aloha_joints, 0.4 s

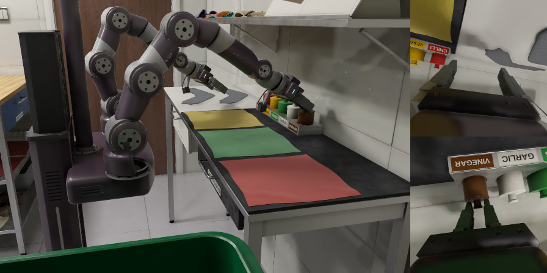R joints -5 21 5 97 1 2 -1, 648 -142 941, 82 7 -57, -8 100 -1, 26. L joints 13 -19 32 116 -9 -4 8, 483 282 934, 80 17 -58, -21 98 0, 94. Torso joints 487. Base. Camera 1 -1149 1208, 27 91 -31, 96 -29 0
[0.222, -0.329, 0.555, 2.027, -0.150, -0.067, 0.145, 1.00, -0.079, 0.374, 0.079, 1.691, 0.017, 0.029, -0.025, 0.28, 0.487, 0.000, 0.000, 0.000]

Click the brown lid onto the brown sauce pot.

[0.222, -0.329, 0.555, 2.027, -0.150, -0.068, 0.146, 1.00, -0.078, 0.383, 0.078, 1.676, 0.038, 0.036, -0.046, 0.28, 0.487, 0.000, 0.000, 0.000]
